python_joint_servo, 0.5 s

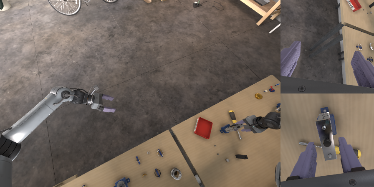R joints 4 52 18 45 -74 -41 101, 300 -702 160, 0 0 -100, 92 40 0, 42. L joints 42 50 -63 83 -57 24 -133, 462 170 260, -4 -80 -59, -89 -24 38, 94. Torso joints 712. Base. Camera 219 -3 971, 40 -2 -92, -4 -100 0
right.servo_j([0.063, 0.913, 0.320, 0.792, -1.290, -0.709, 1.760])
right.gripper.move(0.042)
left.servo_j([0.737, 0.869, -1.095, 1.450, -0.988, 0.421, -2.319])
left.gripper.move(0.094)
torso.move(0.712)
base.move(0.000, 0.000, 0.000)

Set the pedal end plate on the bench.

right.servo_j([0.087, 0.897, 0.290, 0.740, -1.232, -0.700, 1.704])
right.gripper.move(0.002)
